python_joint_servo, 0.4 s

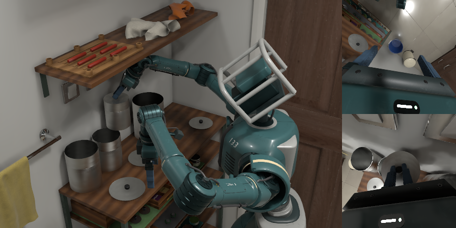R joints 100 60 -76 85 -102 78 23, 602 -381 315, 61 2 -79, 3 -100 0, 17. L joints 127 44 -96 107 -58 101 -115, 380 170 329, 0 0 -100, 0 100 0, 110. Torso joints 393. Base. Camera 224 1253 1176, 7 -86 -50, -100 -7 -2
right.servo_j([1.749, 1.050, -1.334, 1.488, -1.778, 1.359, 0.406])
right.gripper.move(0.017)
left.servo_j([2.216, 0.764, -1.668, 1.869, -1.019, 1.765, -2.003])
left.gripper.move(0.110)
torso.move(0.393)
base.move(0.000, 0.000, 0.000)

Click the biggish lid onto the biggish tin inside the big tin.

right.servo_j([1.746, 0.903, -1.345, 1.434, -1.833, 1.360, 0.498])
right.gripper.move(0.000)
left.servo_j([2.217, 0.766, -1.667, 1.873, -1.019, 1.765, -2.002])
